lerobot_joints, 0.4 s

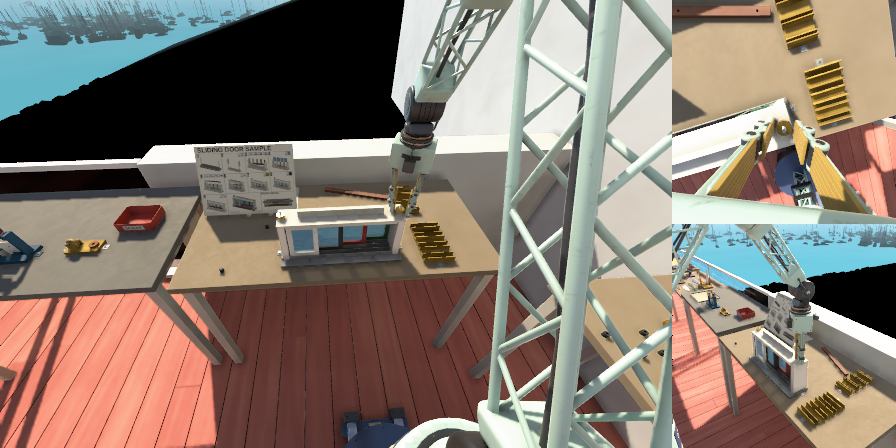R joints 5 32 111 0 37 20, 730 -63 214, 0 0 -100, -42 -91 0, 39. Torso joints 149. Base. Camera 62 205 783, 72 -5 -69, -7 -100 0
{"j1.pos": 5.2, "j2.pos": 32.2, "j3.pos": 111.0, "j4.pos": 0.1, "j5.pos": 36.7, "j6.pos": 19.7, "grip.pos": 22, "t1.pos": 148.6, "forward.pos": 0.0, "left.pos": 0.0, "turn_left.pos": 0.0}

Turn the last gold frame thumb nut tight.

{"j1.pos": 5.2, "j2.pos": 32.2, "j3.pos": 111.0, "j4.pos": 0.2, "j5.pos": 36.8, "j6.pos": -16.9, "grip.pos": 22, "t1.pos": 148.6, "forward.pos": 0.0, "left.pos": 0.0, "turn_left.pos": 0.0}
